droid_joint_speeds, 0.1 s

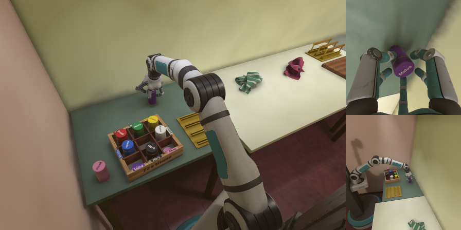R joints 20 49 62 0 47 36, 792 -260 87, 35 -13 -93, 51 -81 30, 60, tips 0 -38 146, 36 -12 146, 22 31 146, -22 31 147, -36 -12 146. Torso joints 520. Base. Camera 87 282 786, 49 -50 -71, -70 -71 1

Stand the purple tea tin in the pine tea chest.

[0.00, 0.03, 0.01, 0.00, -0.05, 0.01, 0.67, 0.000, 0.000, 0.000, -0.010, 0.000, 0.000, 0.000, 0.000, 0.000, 0.000, -0.010, 0.000, 0.010, 0.000, 0.000, 0.000, 0.000, 0.000, 0.00]
